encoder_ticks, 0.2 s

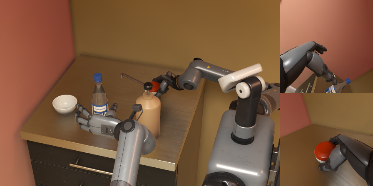R joints -37 63 38 116 -131 50 -92, 478 -501 44, 62 27 -73, 39 -92 -1, 65, tips 16 6 124, 27 86 125, 6 88 125, -13 40 61. L joints 59 65 -26 135 -144 66 -38, 517 3 323, 51 -85 -16, -86 -51 -5, 96, tips 17 13 122, 29 -106 124, 6 -107 125, -18 -107 121. Torso joints 656. Camera 9 1077 1244, 26 -77 -59, -95 -31 -1
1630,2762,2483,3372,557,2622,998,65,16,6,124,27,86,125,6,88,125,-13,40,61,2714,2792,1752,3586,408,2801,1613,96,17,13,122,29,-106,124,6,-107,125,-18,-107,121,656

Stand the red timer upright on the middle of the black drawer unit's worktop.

1649,2790,2487,3353,592,2628,979,50,19,33,121,26,72,124,6,73,122,-13,41,58,2714,2792,1752,3586,408,2801,1613,96,17,13,122,29,-106,124,6,-107,125,-18,-107,121,656
